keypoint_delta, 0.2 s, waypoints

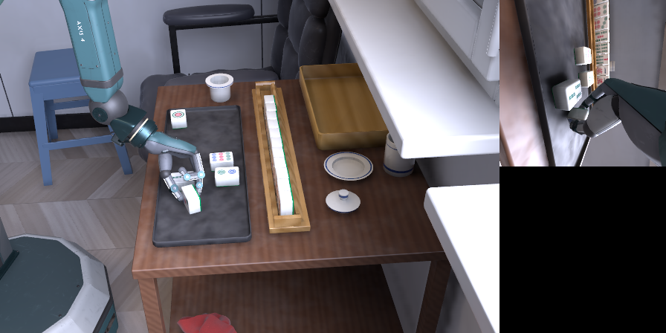R -148 751 947, 23 79 -57, 93 0 38, 12, tips 15 27 124, 15 64 126, 7 44 72. Camera 779, -2 59 81, 100 3 0

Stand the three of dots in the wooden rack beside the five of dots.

R523472480472530550452530533t500508498i501493498m500500497
